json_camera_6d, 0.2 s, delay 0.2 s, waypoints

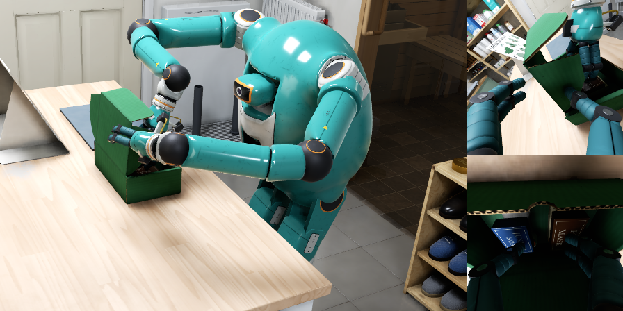R -253 6 1823, -44 89 11, 54 36 -76, 62, tips 0 -41 146, 12 39 146, -12 39 147. L -253 -28 1665, -55 -6 83, 73 46 51, 62, tips 0 40 145, 12 -39 147, -12 -39 147. Base. Camera 900, 7 -89 -44
{"right": {"position": [-0.253, 0.006, 1.823], "rotation": [0.717, 0.278, 0.639, 0.537, 0.362, -0.761], "gripper": 0.062, "thumb": [0.000, -0.041, 0.146], "index": [0.012, 0.039, 0.146], "middle": [-0.012, 0.039, 0.147]}, "left": {"position": [-0.253, -0.028, 1.665], "rotation": [0.417, -0.884, 0.210, 0.725, 0.463, 0.510], "gripper": 0.062, "thumb": [0.000, 0.040, 0.145], "index": [0.012, -0.039, 0.147], "middle": [-0.012, -0.039, 0.147]}, "base": [0.000, 0.000, 0.000]}

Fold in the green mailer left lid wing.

{"right": {"position": [-0.254, 0.015, 1.828], "rotation": [0.729, 0.267, 0.631, 0.536, 0.351, -0.768], "gripper": 0.063, "thumb": [0.000, -0.042, 0.146], "index": [0.012, 0.037, 0.147], "middle": [-0.012, 0.039, 0.147]}, "left": {"position": [-0.273, -0.046, 1.685], "rotation": [0.552, -0.759, 0.346, 0.567, 0.646, 0.511], "gripper": 0.063, "thumb": [0.000, 0.041, 0.145], "index": [0.012, -0.039, 0.146], "middle": [-0.012, -0.039, 0.146]}, "base": [0.000, -0.001, 0.000]}
